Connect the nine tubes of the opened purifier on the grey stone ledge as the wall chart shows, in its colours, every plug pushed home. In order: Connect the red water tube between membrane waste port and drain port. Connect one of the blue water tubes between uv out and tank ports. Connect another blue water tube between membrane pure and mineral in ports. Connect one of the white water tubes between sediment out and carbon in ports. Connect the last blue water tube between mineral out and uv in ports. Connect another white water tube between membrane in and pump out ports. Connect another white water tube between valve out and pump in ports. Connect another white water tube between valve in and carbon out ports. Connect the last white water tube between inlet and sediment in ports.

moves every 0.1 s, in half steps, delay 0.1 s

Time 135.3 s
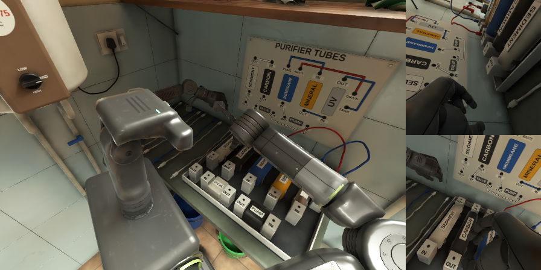C540 R529610368475594523566500575030t515524625i524569625m506569625r490541566l479539559e571578274 L526632460544579543417518552014t515473624i515433625m506456574r490460566l479461560e414609428

R450552529e488510551 L459572573529528506500
R460548520501498503500e490514543 L470562559523522504500
R471532513e490506532 L482544543519516504500
R483522506e496506519 L489526522511510502500
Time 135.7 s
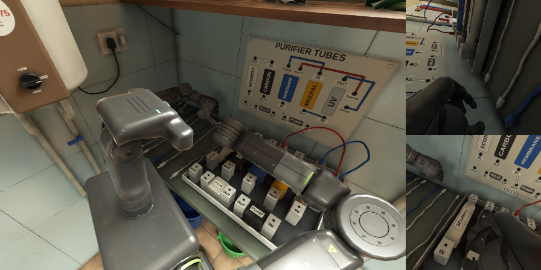C540 R519620374474594523564500576030t515524625i524569625m506569625r490541566l479539559e569579284 L518645474549573548427504568014t515473624i515433625m506456574r490460566l479461560e414611428

L496508507
hold
L499496497
L499498497502500501500
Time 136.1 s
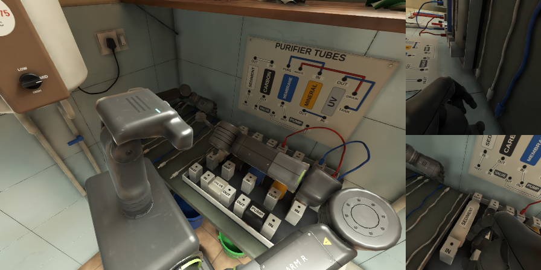C540 R517623375473594523564500577030t515524625i524569625m506569625r490541566l479539559e568580286 L516649478551571549430501572014t515473624i515433625m506456574r490460566l479461560e415612428

hold
hold
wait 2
R500498496 L500494496
R501500494 L503494495
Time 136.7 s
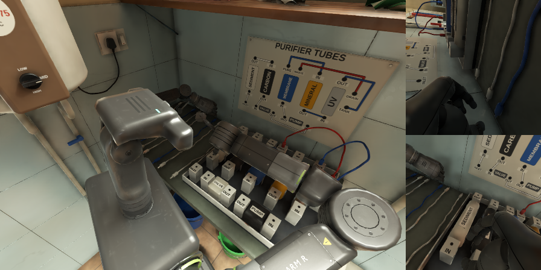C540 R517623375473594523564500577030t515524625i524569625m506569625r490541566l479539559e568580286 L516649478551571549430500572014t515473624i515433625m506456574r490460566l479461560e415612428

hold
hold
hold
L499508497505498496500
L499522495509498489500
